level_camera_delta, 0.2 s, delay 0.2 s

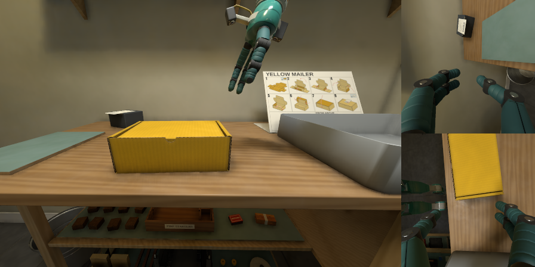R 92 -22 319, -32 94 -11, 4 13 99, 100, tips 0 -59 145, 12 58 147, -12 58 146. L -618 -51 334, 13 49 86, -8 87 -48, 30, tips 0 24 145, 12 -22 146, -12 -23 146. Base. Head 0 17. Camera 169, 0 29 96, 100 0 0

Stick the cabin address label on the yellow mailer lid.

R501501501500500500499t500499500i500500500m500499500 L501501502500500500499t500500500i500500500m500500500 B568484388
